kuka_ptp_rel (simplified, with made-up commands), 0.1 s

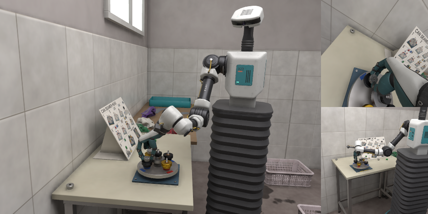R joints 32 3 68 -35 -99 85, 521 -364 946, 1 0 -100, -5 -100 0, 19, tips 6 30 123, 24 62 125, 6 65 125, -10 40 61, -21 39 55. Torso joints 450. Base. Camera 1445 43 1379, -92 -35 -20, -36 93 2

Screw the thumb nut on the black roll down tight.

PTP_REL {A1 2.28, A2 0.07, A3 -3.78, A4 0.94, A5 -2.22, A6 5.59}
GRIP(3.8)
SET_thumb({thumb_x 1.4, thumb_y -3.2, thumb_z 1.7})
SET_index({index_x 0.5, index_y 1.6, index_z 0.8})
SET_middle({middle_x 0.3, middle_y 1.5, middle_z 1.1})
